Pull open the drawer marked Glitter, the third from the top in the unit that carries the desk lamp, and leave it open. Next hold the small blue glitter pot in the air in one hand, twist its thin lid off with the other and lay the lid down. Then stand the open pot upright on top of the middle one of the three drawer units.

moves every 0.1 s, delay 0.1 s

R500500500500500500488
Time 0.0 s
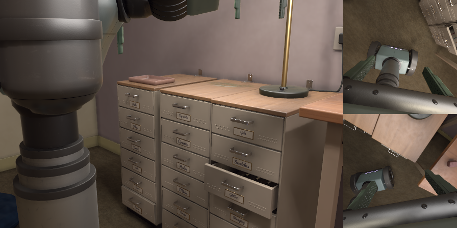C514 R562489482500600500600500493110e578459413 L450512476500600501600500493110e378468493

R499506499501501500500
R497516498502502499500
R495529498504504498500e505524494
R493539497505506497500e506532491
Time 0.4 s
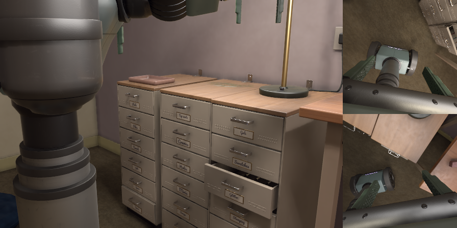C514 R561494481502600502600499491098e578462412 L450512476500600501600500493110e378468492

R492545496506508496500e506533487
R491547496507508496500
R490549495507508496500
R490550496507508496500
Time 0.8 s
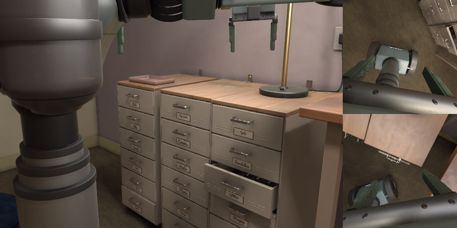C514 R557517479509599512597494477098e580477405 L450512476500600501600500493110e378468492

R491550496508507496500
R491549496508507496500
R490549496508508497500e500504494
R490549496508508497500e501499500
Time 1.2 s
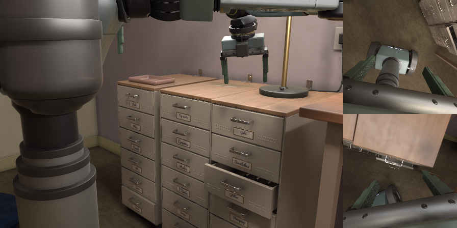C514 R553539478517596522593492465098e580482401 L450512476500600501600500493110e378468493

R490549496508508496500
R490549497508508496500
R490549497508508496500e499501524
R490550496508508496500e498509530 Le500501501
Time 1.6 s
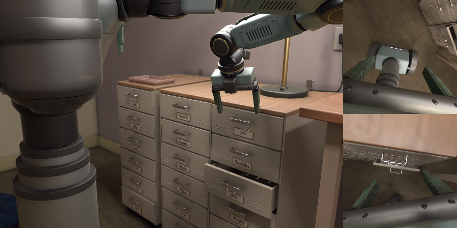C514 R549558477525592530588491454098e580481405 L450512476500600501600500493110e378468493

R490549497508508497500e496515534
R488556496509509497500e491524542
R488555496509509496500e489531540
R490550496509509496500e485537534
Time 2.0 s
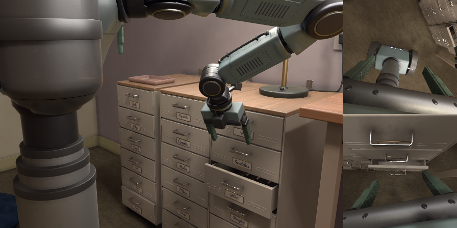C514 R545579476534586538582493443098e578488420 L450512476500600501600500493110e378468493

R490549496509509496500
R490548496509509496500
R490545496508508497500
R492539496507506497500
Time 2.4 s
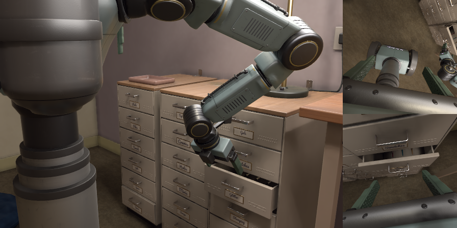C514 R541601475545578544573497431098e570505434 L450512476500600501600500493110e378468493

R494530497505505498500
R496521499503504499500e485518508
R497512500502502499500
hold
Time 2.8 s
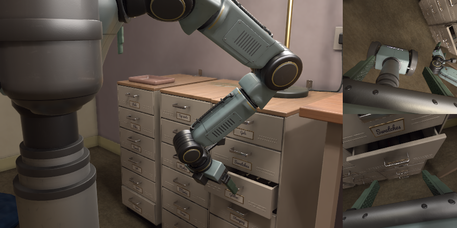C514 R538613474550573546568500427098e561518439 L450512476500600501600500493110e378468493

hold
hold
hold
R502500501
R507503507
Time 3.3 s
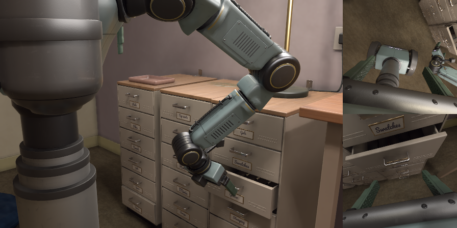C514 R538613474550573546568500426098e561519439 L450512476500600501600500493110e378468493

R512506513
R514507515
R515507515
R514507514
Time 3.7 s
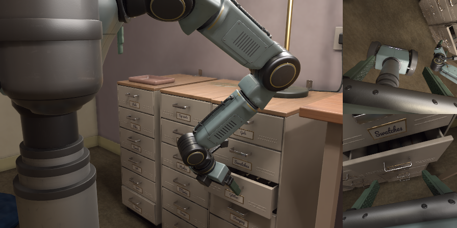C514 R543615479550573546568500426098e561518440 L450512476500600501600500493110e378468493

R512508512
R510507510
R508506507500500500460
R505504504500500500460
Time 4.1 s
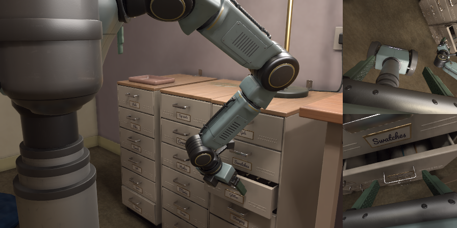C514 R548619485550573546568500426098e560519440 L450512476500600501600500493110e378468493

R501501501500499500464
R500500500
hold
hold
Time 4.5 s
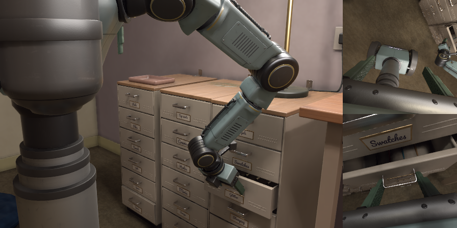C514 R549619485550573546568500427071e560519440 L450512476500600501600500493110e378468493

R497500499
R490500492
R481500484
R473499476
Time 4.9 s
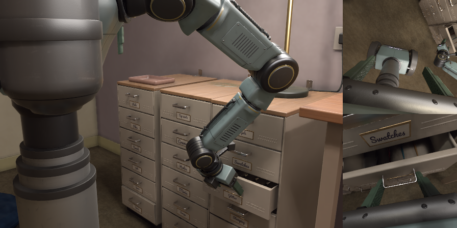C514 R546619481550573546568500427071e559520439 L450512476500600501600500493110e378468493

R468499472
R464499469
R463499467
R462499467
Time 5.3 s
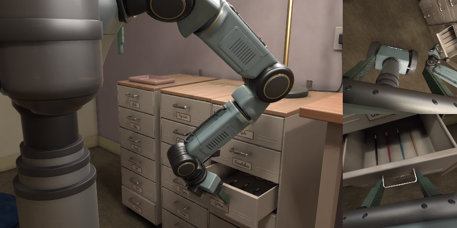C514 R531619468551573547568500427071e555527437 L450512476500600501600500493110e378468493

R463499467
R464499468
R467499471499500501500
R472499476
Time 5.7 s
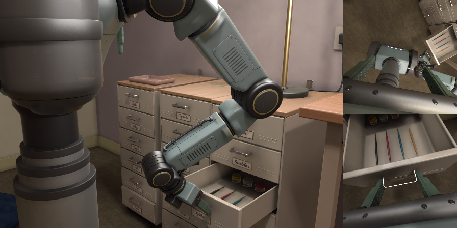C514 R518620456550573547568500427071e550534435 L450512476500600501600500493110e378468493

R479499482
R485499488
R490499492
R492499494
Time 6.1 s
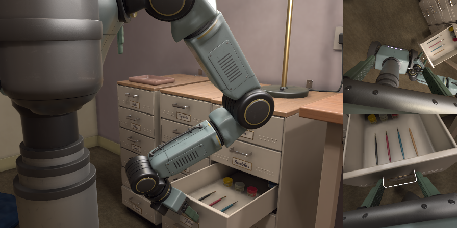C514 R510620448550573547568500427071e545540432 L450512476500600501600500493110e378468493

R493498495
hold
R498498500500500500500
hold
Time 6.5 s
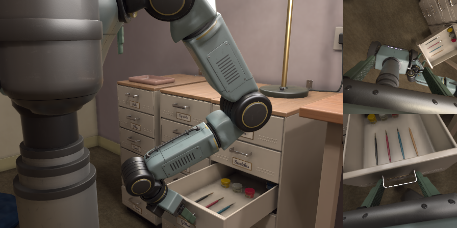C514 R508620446550573546568500427071e543541431 L450512476500600501600500493110e378468493

hold
R500500500
hold
hold
hold
R500500500500500500517
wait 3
